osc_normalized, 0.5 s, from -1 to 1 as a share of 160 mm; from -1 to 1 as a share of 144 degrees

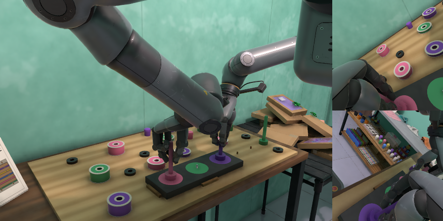R 414 -95 96, 2 0 -100, -26 97 -1, 8, tips 17 35 124, 25 60 124, 6 60 125, -13 40 66. L 430 96 99, 1 0 -100, -99 -10 -1, 4, tips 17 -35 124, 24 -55 126, 6 -58 126, -13 -40 67. Camera -78 562 447, 72 -63 -31, -66 -75 0

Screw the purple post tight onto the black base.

[0.006, -0.004, 0.005, -0.002, 0.001, 0.186, 1.00, 0.016, 0.134, -0.057, -0.009, -0.064, -0.021, 0.000, -0.062, -0.033, 0.001, 0.001, -0.014, 0.000, 0.000, 0.000, 0.000, 0.000, 0.000, 1.00, 0.019, -0.134, -0.060, -0.004, 0.060, -0.032, 0.000, 0.064, -0.036, 0.000, 0.001, -0.027]
